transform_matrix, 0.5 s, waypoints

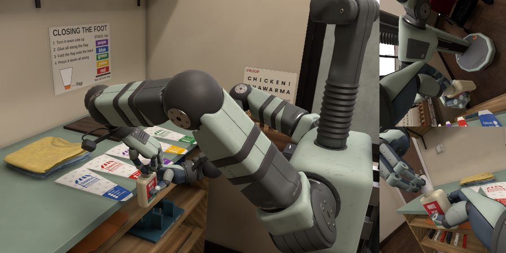R 456 112 864, 11 95 -29, 98 -5 19, 22, tips 16 21 104, 19 56 106, 4 55 105, -10 53 101. L 443 135 933, 17 -33 -93, 97 22 10, 0, tips 17 -38 100, 15 -45 102, 4 -49 103, -11 -49 102. Base. Camera 41 782 1331, 38 -85 -35, -90 -43 4
right matrix: -0.161 0.981 0.107 0.456 0.308 -0.053 0.950 0.112 0.938 0.186 -0.294 0.864; gripper: 0.022; thumb: 0.016 0.021 0.104; index: 0.019 0.056 0.106; middle: 0.004 0.055 0.105; ring: -0.010 0.053 0.101
left matrix: -0.177 0.970 0.168 0.443 0.916 0.225 -0.332 0.135 -0.360 0.095 -0.928 0.933; gripper: 0.000; thumb: 0.017 -0.038 0.100; index: 0.015 -0.045 0.102; middle: 0.004 -0.049 0.103; ring: -0.011 -0.049 0.102
base: 0.000 0.000 0.000

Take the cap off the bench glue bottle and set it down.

right matrix: -0.164 0.981 0.107 0.454 0.309 -0.051 0.950 0.112 0.937 0.189 -0.295 0.864; gripper: 0.006; thumb: 0.013 0.049 0.093; index: 0.017 0.035 0.097; middle: 0.004 0.045 0.101; ring: -0.010 0.051 0.101
left matrix: -0.918 0.355 0.176 0.443 0.285 0.900 -0.329 0.136 -0.275 -0.252 -0.928 0.934; gripper: 0.011; thumb: 0.013 -0.027 0.104; index: 0.017 -0.051 0.105; middle: 0.003 -0.052 0.105; ring: -0.011 -0.051 0.102
